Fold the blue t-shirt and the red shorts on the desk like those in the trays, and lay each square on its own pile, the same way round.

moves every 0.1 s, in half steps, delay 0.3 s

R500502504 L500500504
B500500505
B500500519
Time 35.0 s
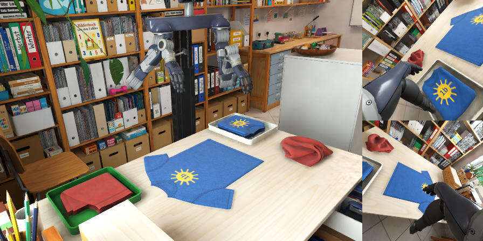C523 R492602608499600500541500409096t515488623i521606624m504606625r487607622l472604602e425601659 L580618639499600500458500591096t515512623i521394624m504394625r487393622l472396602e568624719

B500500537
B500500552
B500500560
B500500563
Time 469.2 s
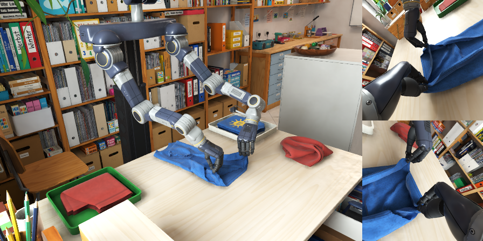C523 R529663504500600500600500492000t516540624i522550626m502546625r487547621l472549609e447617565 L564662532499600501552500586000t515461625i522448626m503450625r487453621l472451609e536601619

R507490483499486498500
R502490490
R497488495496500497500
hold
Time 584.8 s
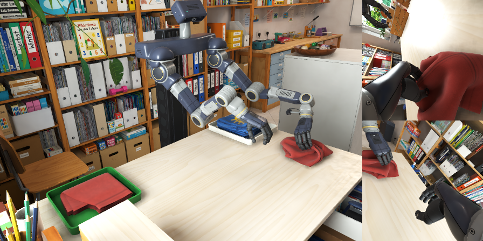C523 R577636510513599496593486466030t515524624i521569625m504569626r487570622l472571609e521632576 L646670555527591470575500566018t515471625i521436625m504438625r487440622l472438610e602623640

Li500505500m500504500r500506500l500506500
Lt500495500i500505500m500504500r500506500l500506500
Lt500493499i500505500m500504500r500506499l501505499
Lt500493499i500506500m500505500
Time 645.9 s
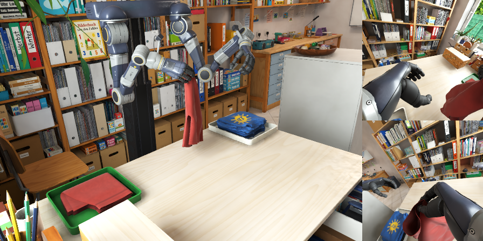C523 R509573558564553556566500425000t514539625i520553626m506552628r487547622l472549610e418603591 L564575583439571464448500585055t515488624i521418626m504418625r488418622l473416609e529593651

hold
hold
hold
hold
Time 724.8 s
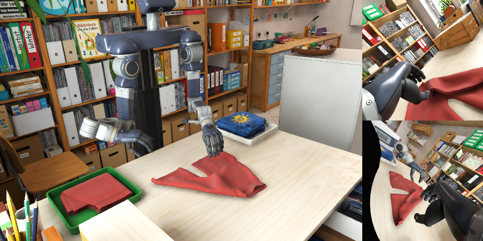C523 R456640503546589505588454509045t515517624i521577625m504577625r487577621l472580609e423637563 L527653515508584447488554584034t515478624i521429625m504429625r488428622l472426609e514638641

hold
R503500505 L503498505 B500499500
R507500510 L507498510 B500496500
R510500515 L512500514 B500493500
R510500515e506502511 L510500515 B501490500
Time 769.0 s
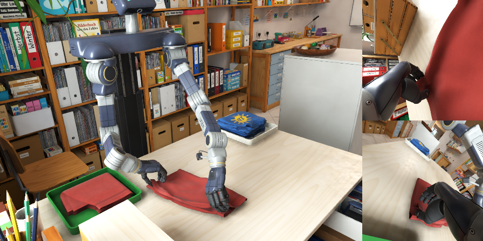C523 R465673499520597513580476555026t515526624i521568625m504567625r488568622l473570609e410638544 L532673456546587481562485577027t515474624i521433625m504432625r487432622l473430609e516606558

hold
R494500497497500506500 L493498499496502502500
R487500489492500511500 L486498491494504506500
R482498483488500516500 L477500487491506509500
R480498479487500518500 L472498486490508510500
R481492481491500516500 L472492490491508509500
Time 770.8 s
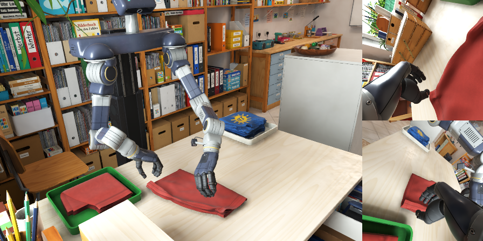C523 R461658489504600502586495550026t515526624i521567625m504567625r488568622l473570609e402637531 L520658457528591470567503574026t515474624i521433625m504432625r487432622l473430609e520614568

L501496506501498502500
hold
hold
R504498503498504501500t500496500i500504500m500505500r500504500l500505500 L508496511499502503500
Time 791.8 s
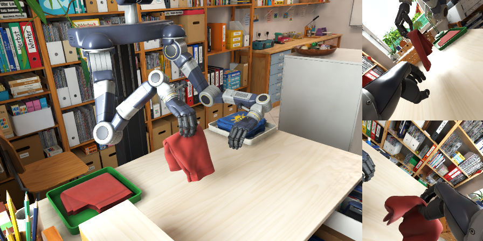C523 R504613488512598487565483426003t516540623i522558626m504557626r487552622l472552609e421618504 L553646520472593475570537561026t515474624i521433625m504432625r487432622l473430609e533612597

B475468500
B470461500
B464454501
L497498515 B460451500
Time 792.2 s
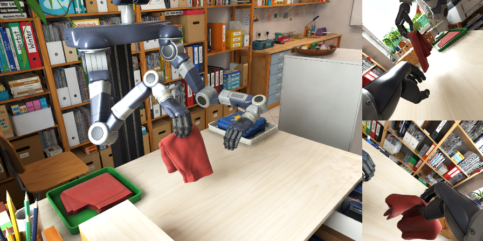C523 R496613488511599487565483426003t516540623i522558626m504557626r487552622l472552609e414618504 L545646519471593475570538561026t515474624i521433625m504432625r487432622l473430609e526612597

B459450499
B460450499
R487498505 B463451499
L497504495 B467455499
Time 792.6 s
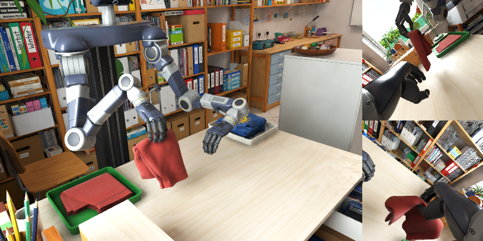C523 R472614483511599488565484426003t516540623i522558626m504557626r487552622l472552609e390618502 L521647515471593476569538562026t515474624i521433625m504432625r487432622l473430609e501614596

B472461500
B478468500
B484477500
B490486500
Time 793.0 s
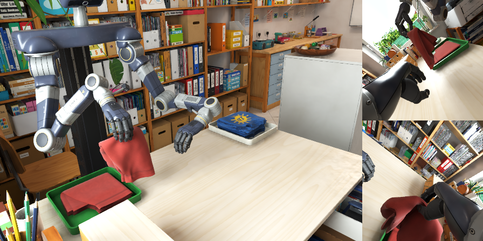C523 R443613482512598488565483426003t516540623i522558626m504557626r487552622l472552609e362619501 L492645513472593475570537561026t515474624i521433625m504432625r487432622l473430609e473615594

hold
hold
hold
R499502503498500501500
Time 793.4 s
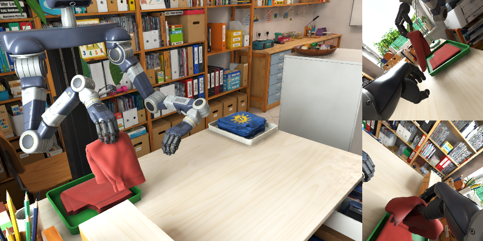C523 R432613481512598487565482426003t516540623i522558626m504557626r487552622l472552609e349619499 L482645512472593475570537561026t515474624i521433625m504432625r487432622l473430609e460615592

hold
R491498505
hold
hold
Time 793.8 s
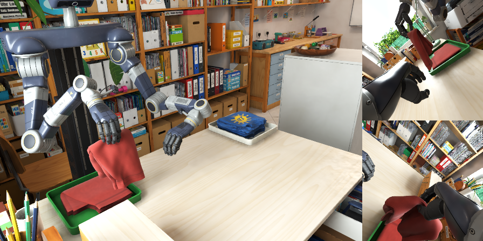C523 R434613481511598487565483426003t516540623i522558626m504557626r487552622l472552609e349619499 L483646512472593475570538561026t515474624i521433625m504432625r487432622l473430609e460615592

L497500504
hold
R495500503
hold
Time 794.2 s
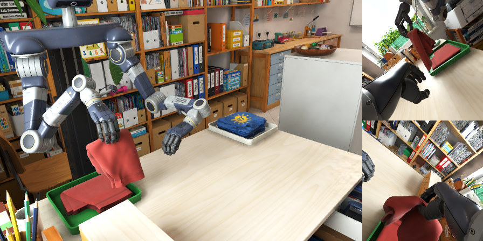C523 R433613481512598487565483426003t516540623i522558626m504557626r487552622l472552609e349619499 L482645512472593475570537561026t515474624i521433625m504432625r487432622l473430609e460615592

hold
R497502504500500500500
hold
hold
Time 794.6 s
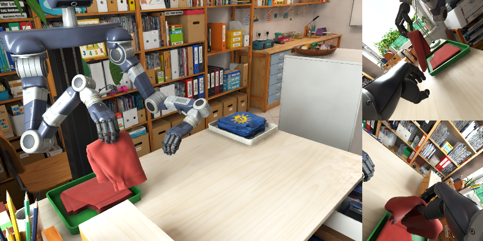C523 R433612481512598487565482426003t516540623i522558626m504557626r487552622l472552609e349619499 L482645512472593475570537561026t515474624i521433625m504432625r487432622l473430609e459615593

hold
R496500502
hold
hold
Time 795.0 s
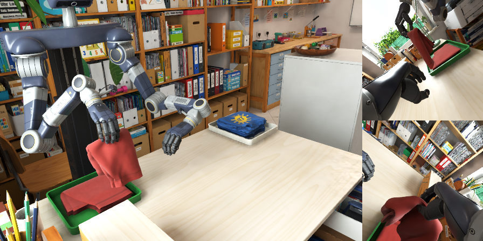C523 R433613481512598487565483426003t516540623i522558626m504557626r487552622l472552609e349619499 L482645512472593475570537561026t515474624i521433625m504432625r487432622l473430609e459615593

R497502504
hold
hold
hold
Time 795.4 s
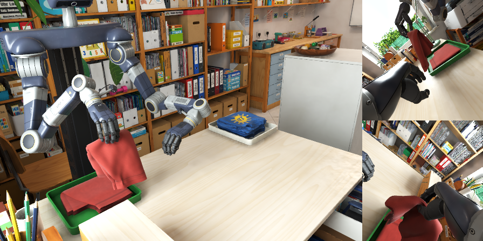C523 R433612481512598487565483426003t516540623i522558626m504557626r487552622l472552609e349619498 L482645512472593475570537561026t515474624i521433625m504432625r487432622l473430609e459615593

hold
hold
hold
hold
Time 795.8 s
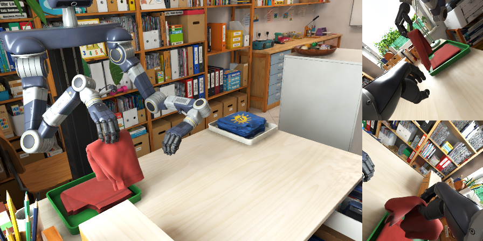C523 R433613481512598487565483426003t516540623i522558626m504557626r487552622l472552609e349619499 L482645512472593475570537561026t515474624i521433625m504432625r487432622l473430609e459615593

hold
hold
hold
hold
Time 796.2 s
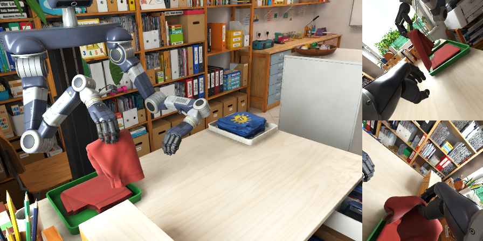C523 R433613481512598487565483426003t516540623i522558626m504557626r487552622l472552609e349619499 L482645512472593475570537561026t515474624i521433625m504432625r487432622l473430609e459615593

hold
hold
hold
hold
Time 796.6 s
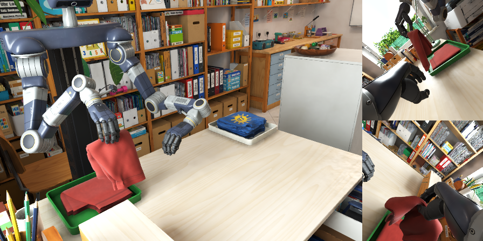C523 R433613481512598487565483426003t516540623i522558626m504557626r487552622l472552609e349619499 L482645512472593475570537561026t515474624i521433625m504432625r487432622l473430609e459615593

hold
hold
hold
hold
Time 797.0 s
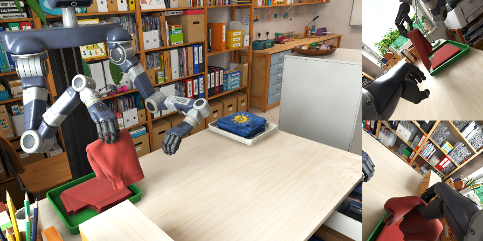C523 R433613481512598487565483426003t516540623i522558626m504557626r487552622l472552609e349619499 L482645512472593475570537561026t515474624i521433625m504432625r487432622l473430609e459615593

hold
hold
hold
hold
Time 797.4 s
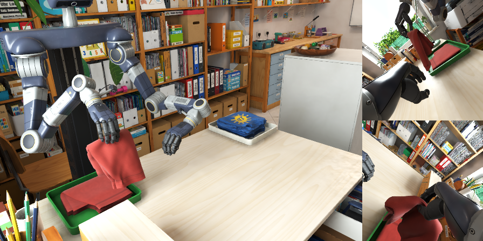C523 R433613481512598487565483426003t516540623i522558626m504557626r487552622l472552609e349619499 L482645512472593475570537561026t515474624i521433625m504432625r487432622l473430609e459615593

hold
hold
hold
hold
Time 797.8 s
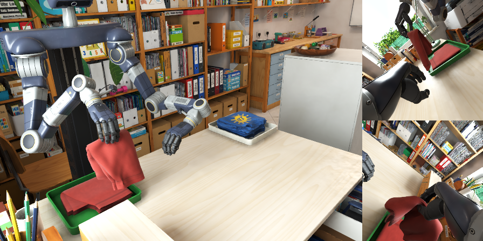C523 R433613481512598487565483426003t516540623i522558626m504557626r487552622l472552609e349619499 L482645512472593475570537561026t515474624i521433625m504432625r487432622l473430609e459615593

hold
hold
hold
hold
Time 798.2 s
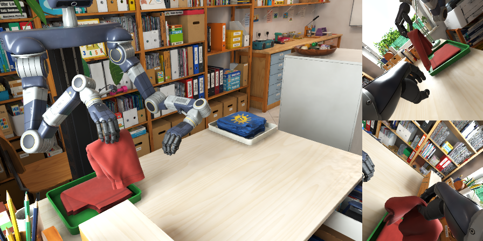C523 R433613481512598487565483426003t516540623i522558626m504557626r487552622l472552609e349619499 L482645512472593475570537561026t515474624i521433625m504432625r487432622l473430609e459615593

hold
hold
hold
hold
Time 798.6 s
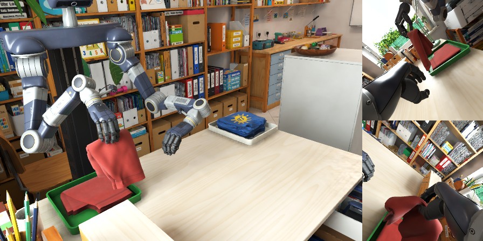C523 R433613481512598487565483426003t516540623i522558626m504557626r487552622l472552609e349619499 L482645512472593475570537561026t515474624i521433625m504432625r487432622l473430609e459615593

hold
hold
hold
hold
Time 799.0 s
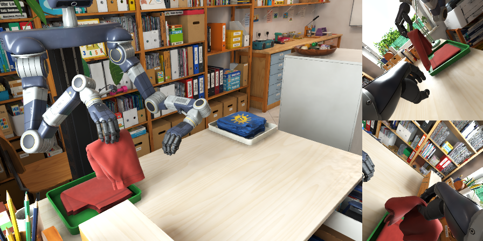C523 R433613481512598487565483426003t516540623i522558626m504557626r487552622l472552609e349619499 L482645512472593475570537561026t515474624i521433625m504432625r487432622l473430609e459615593

hold
hold
hold
hold
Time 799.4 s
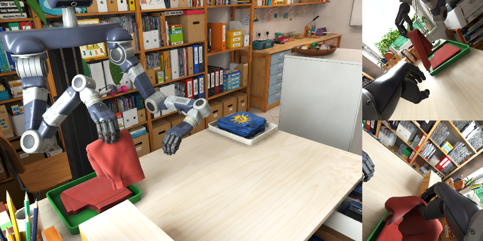C523 R433613481512598487565483426003t516540623i522558626m504557626r487552622l472552609e349619499 L482645512472593475570537561026t515474624i521433625m504432625r487432622l473430609e459615593

hold
hold
hold
hold
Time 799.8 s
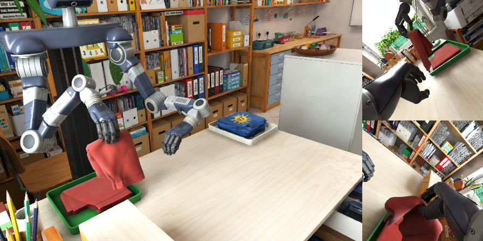C523 R433613481512598487565483426003t516540623i522558626m504557626r487552622l472552609e349619499 L482645512472593475570537561026t515474624i521433625m504432625r487432622l473430609e459615593

hold
hold
hold
hold
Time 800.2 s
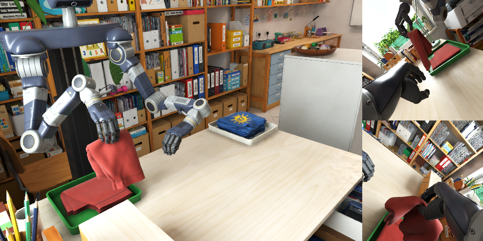C523 R433613481512598487565483426003t516540623i522558626m504557626r487552622l472552609e349619499 L482645512472593475570537561026t515474624i521433625m504432625r487432622l473430609e459615593

hold
hold
hold
hold
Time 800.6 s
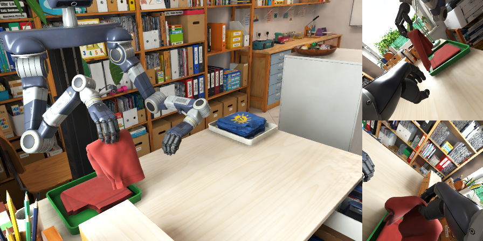C523 R433613481512598487565483426003t516540623i522558626m504557626r487552622l472552609e349619499 L482645512472593475570537561026t515474624i521433625m504432625r487432622l473430609e459615593

hold
hold
hold
hold
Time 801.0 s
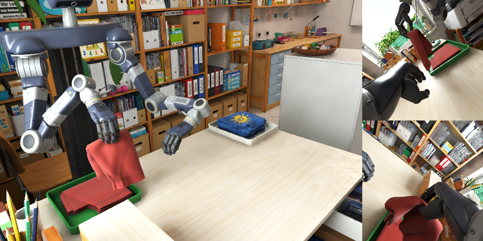C523 R433613481512598487565483426003t516540623i522558626m504557626r487552622l472552609e349619499 L482645512472593475570537561026t515474624i521433625m504432625r487432622l473430609e459615593

hold
hold
hold
hold
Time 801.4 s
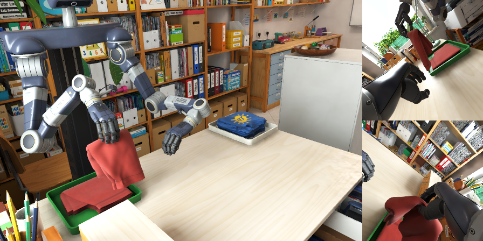C523 R433613481512598487565483426003t516540623i522558626m504557626r487552622l472552609e349619499 L482645512472593475570537561026t515474624i521433625m504432625r487432622l473430609e459615593

R495502496496500497500
R494502485493500495500
R492502477491500491500
R491502471487500489500
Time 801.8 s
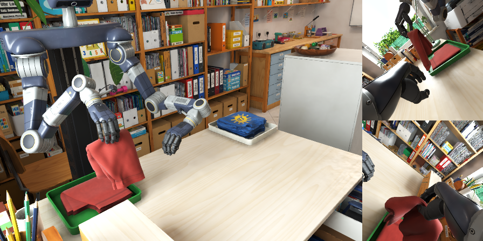C523 R433612480512598487565482426003t516540623i522558626m504557626r487552622l472552609e349619499 L482645512472593475570537561026t515474624i521433625m504432625r487432622l473430609e459615593

R490504469485498490500
R488504470484498488500t503527487
R485506476486500487500
R483510482486500487500i498480492
